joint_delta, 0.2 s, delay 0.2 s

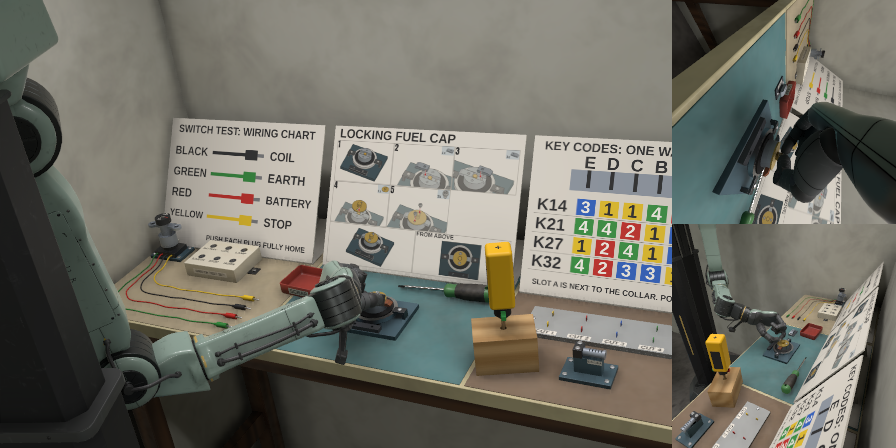R joints 62 0 96 63 -71 -145, 480 -350 57, 69 -52 -50, 60 80 0, 0, tips 22 44 129, 25 66 130, 8 52 85, -13 49 75. Torso joints 705. Camera -899 -640 949, 86 21 -46, 15 -98 -16

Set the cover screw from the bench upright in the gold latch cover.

R499497493502509494501t500501500i500498499m500500500r500500500
